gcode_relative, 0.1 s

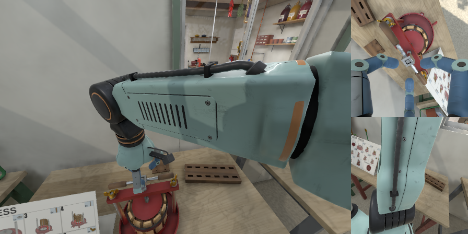R 312 248 359, 8 -2 -100, -48 88 -6, 44, tips 0 -30 133, 26 15 132, -26 15 133. Base. Camera 66 194 693, 85 -16 -50, -18 -98 0

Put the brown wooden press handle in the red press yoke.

G91 G1 X-7.5 Y-4.4 Z4.5 A0.0 B0.0 C0.0 S44.4
